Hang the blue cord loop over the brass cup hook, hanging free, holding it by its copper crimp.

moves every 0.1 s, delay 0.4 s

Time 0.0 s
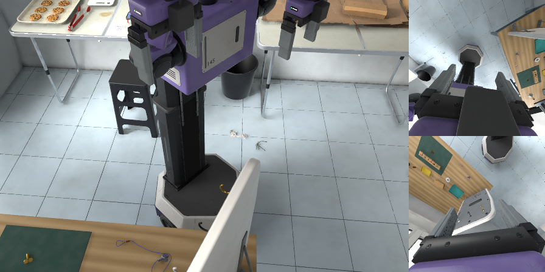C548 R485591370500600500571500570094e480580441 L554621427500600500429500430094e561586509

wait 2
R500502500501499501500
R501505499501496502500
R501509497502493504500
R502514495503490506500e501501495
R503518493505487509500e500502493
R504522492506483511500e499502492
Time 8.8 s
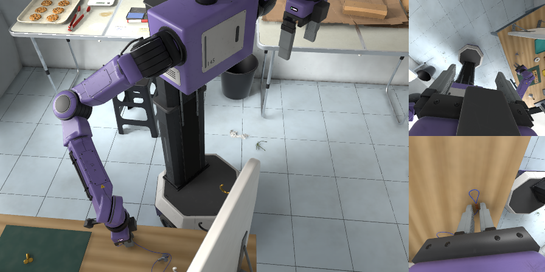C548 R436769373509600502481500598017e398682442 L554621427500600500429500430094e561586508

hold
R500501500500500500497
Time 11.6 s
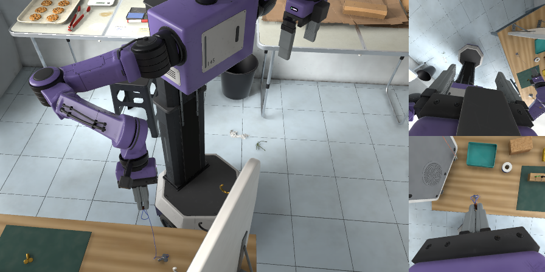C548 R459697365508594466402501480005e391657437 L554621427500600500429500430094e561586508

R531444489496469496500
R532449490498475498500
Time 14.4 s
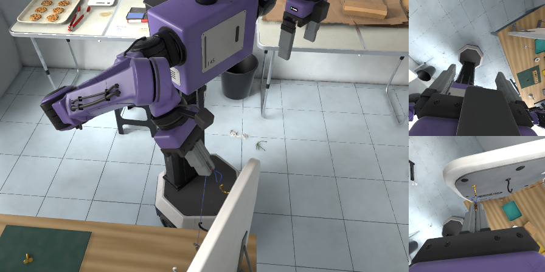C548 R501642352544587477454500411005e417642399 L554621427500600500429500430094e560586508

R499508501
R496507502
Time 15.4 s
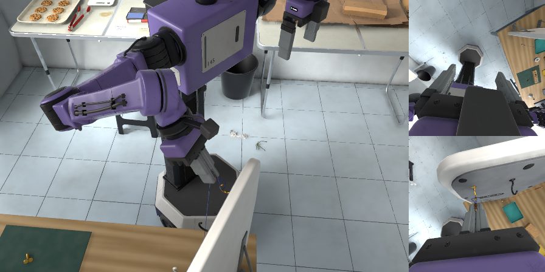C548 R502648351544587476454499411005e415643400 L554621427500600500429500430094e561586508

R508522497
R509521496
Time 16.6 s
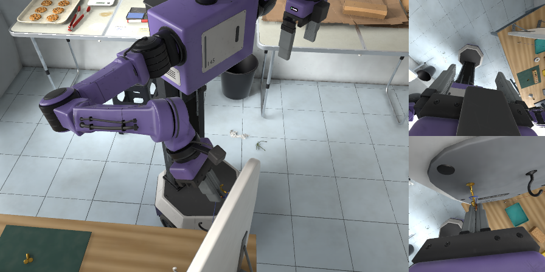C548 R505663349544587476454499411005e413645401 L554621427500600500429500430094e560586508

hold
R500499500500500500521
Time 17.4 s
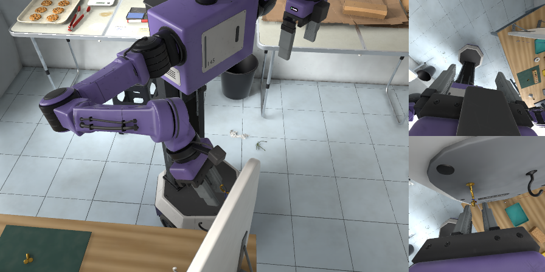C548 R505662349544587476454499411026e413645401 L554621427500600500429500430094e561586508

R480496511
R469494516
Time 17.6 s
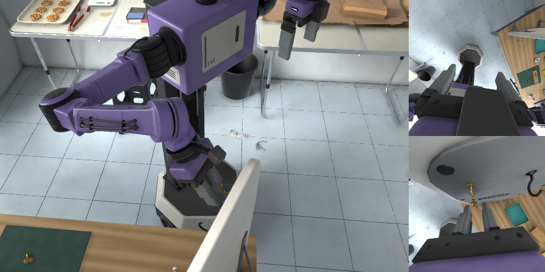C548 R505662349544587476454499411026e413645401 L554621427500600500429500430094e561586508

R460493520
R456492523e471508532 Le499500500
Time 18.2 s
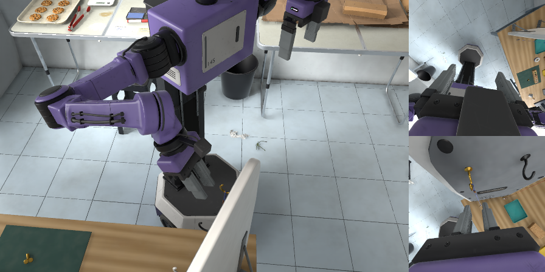C548 R499661352544586476454499411026e408648407 L554621427500600500429500430094e561586508

hold
hold
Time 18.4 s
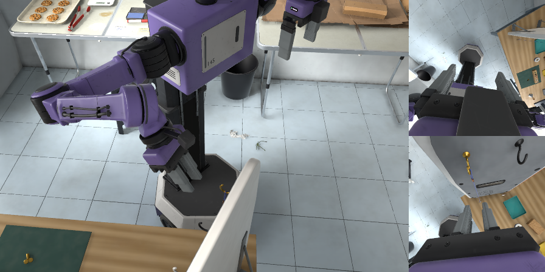C548 R490660357544586476453499412026e403649412 L554621427500600500429500430094e560586508

hold
hold
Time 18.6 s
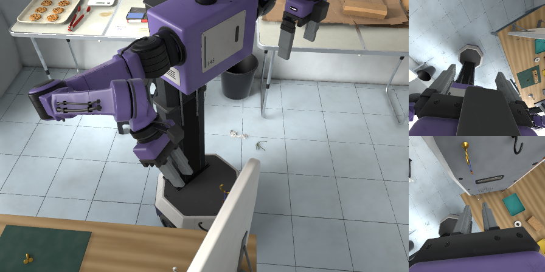C548 R486659359544586476453499411026e401650415 L554621427500600500429500430094e560586508

hold
hold
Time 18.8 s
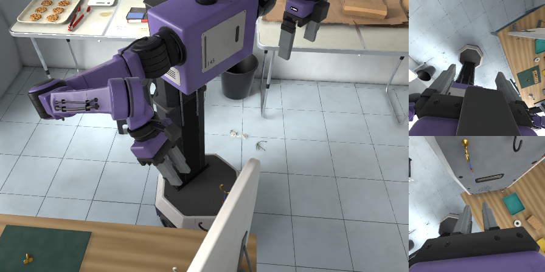C548 R485659359544586476454499411026e400650416 L554621427500600500429500430094e560586508

hold
hold
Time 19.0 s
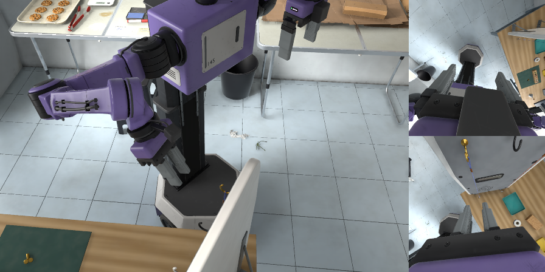C548 R485659359544587476454499411026e400650416 L554621427500600500429500430094e560586508

hold
hold
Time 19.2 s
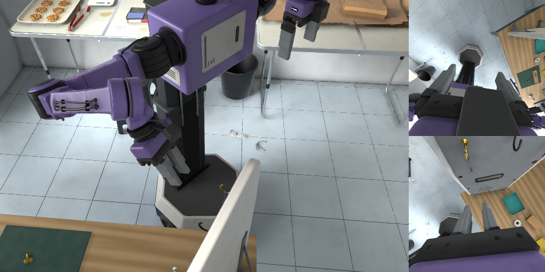C548 R485659359544587476454499411026e400650416 L554621427500600500429500430094e560586508

hold
hold
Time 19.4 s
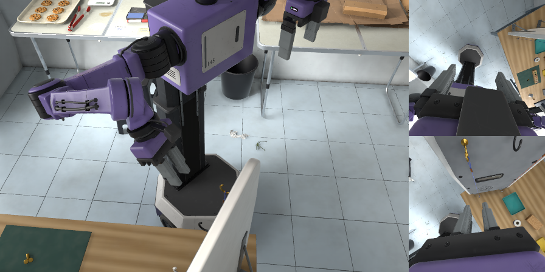C548 R485659359544587476454499411026e400650416 L554621427500600500429500430094e560586508

hold
hold
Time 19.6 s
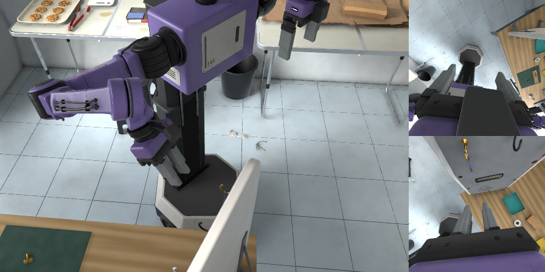C548 R485659359544587476454499411026e400650416 L554621427500600500429500430094e560586508

hold
hold
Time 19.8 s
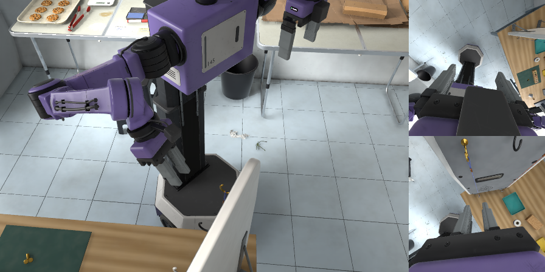C548 R485659359544587476454499411026e400650416 L554621427500600500429500430094e560586508

hold
hold
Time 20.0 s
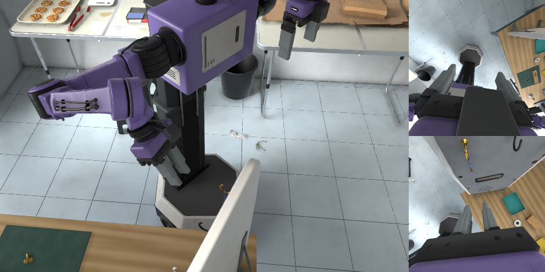C548 R485659359544587476454499411026e400650416 L554621427500600500429500430094e560586508

hold
hold
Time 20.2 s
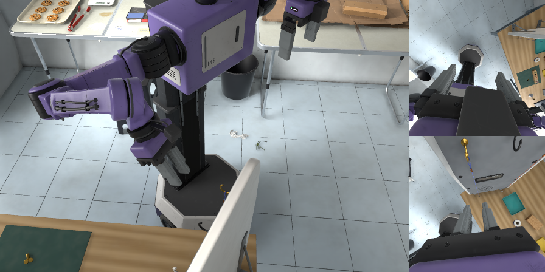C548 R485659359544587476454499411026e400650416 L554621427500600500429500430094e560586508

hold
hold
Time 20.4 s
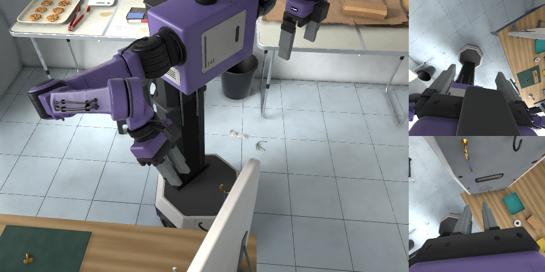C548 R485659359544587476454499411026e400650416 L554621427500600500429500430094e560586508

hold
hold
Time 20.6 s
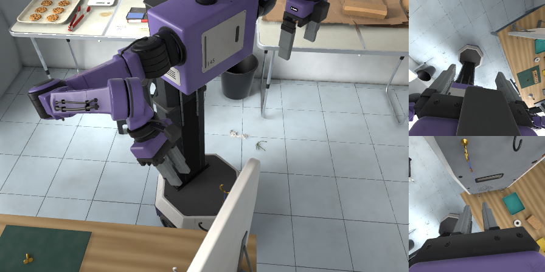C548 R485659359544587476454499411026e400650416 L554621427500600500429500430094e560586508

hold
hold
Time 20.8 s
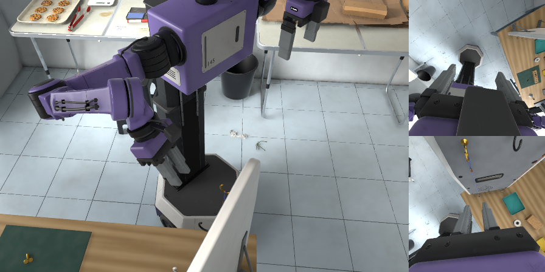C548 R485659359544587476454499411026e400650416 L554621427500600500429500430094e560586508

done
